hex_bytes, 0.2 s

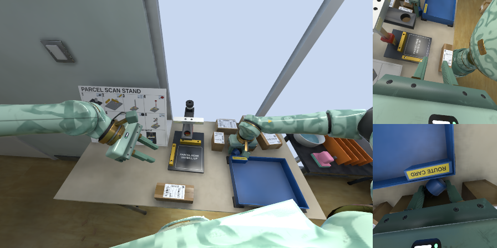R 253 577 306, 1 100 0, -100 1 3, 51. L -112 373 192, 64 77 -4, -9 2 -100, 35. Base. Head -12 49. Camera 594, 0 76 65, 100 0 0

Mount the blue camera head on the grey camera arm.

8008017CC8097FB852A02800800800800800800AD5800800800800800
